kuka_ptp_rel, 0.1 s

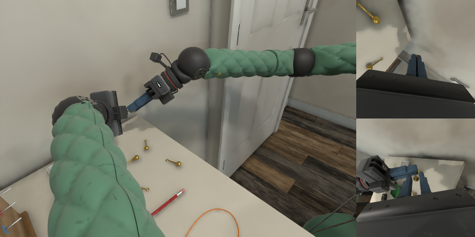R joints 73 -19 -73 75 -135 50 63, 669 629 107, 31 81 -50, 63 -57 -52, 20. L joints 40 100 -48 102 145 -41 35, 683 661 98, 63 -57 -53, 49 -24 84, 2. Torso joints 536. Camera 180 788 439, 67 -42 -61, -57 -82 -6

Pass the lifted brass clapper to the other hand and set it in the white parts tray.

R: GRIP(26.4)
L: GRIP(0.0)
